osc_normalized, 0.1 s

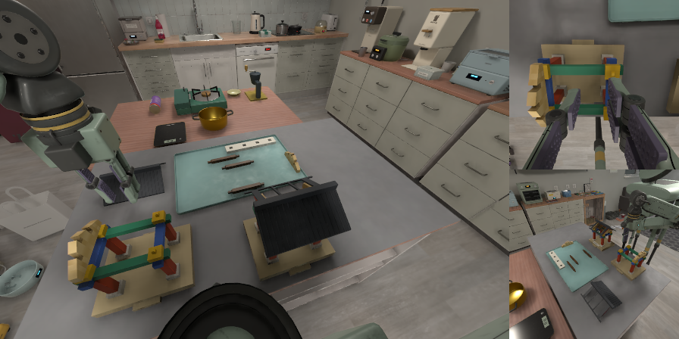R 526 159 1061, -1 1 -100, -1 -100 -1, 30. Base. Camera 234 -25 1339, 68 -21 -70, -30 -95 0

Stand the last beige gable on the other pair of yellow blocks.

[0.057, -0.134, -0.021, 0.000, 0.000, 0.000, 0.49, 0.000, 0.000, 0.000]
